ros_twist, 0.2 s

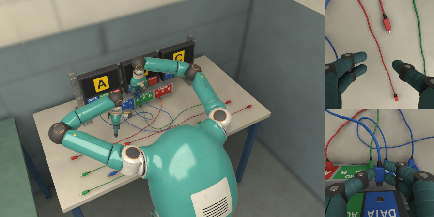R 549 -7 988, 11 5 -99, -5 100 4, 11, tips 0 -14 145, 12 13 146, -12 13 146. L 403 195 931, 6 10 -99, -92 39 -2, 40, tips 0 29 145, 12 -28 146, -12 -28 147. Base. Camera -609 439 2087, 63 -33 -70, -48 -88 -2

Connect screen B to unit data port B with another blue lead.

right_twist: {linear: {x: 0.019, y: 0.005, z: -0.001}, angular: {x: 0.00, y: 0.00, z: 0.00}}
right_gripper: {position: 0.000}
right_thumb: {thumb_x: 0.000, thumb_y: 0.000, thumb_z: 0.000}
right_index: {index_x: 0.000, index_y: 0.000, index_z: 0.000}
right_middle: {middle_x: 0.000, middle_y: 0.000, middle_z: 0.000}
left_twist: {linear: {x: -0.063, y: 0.109, z: -0.035}, angular: {x: -0.04, y: 0.01, z: 0.93}}
left_gripper: {position: 0.040}
left_thumb: {thumb_x: 0.000, thumb_y: 0.000, thumb_z: 0.000}
left_index: {index_x: 0.000, index_y: 0.000, index_z: 0.000}
left_middle: {middle_x: 0.000, middle_y: 0.000, middle_z: 0.000}
cmd_vel: {linear: {x: 0.000, y: 0.000}, angular: {z: 0.00}}
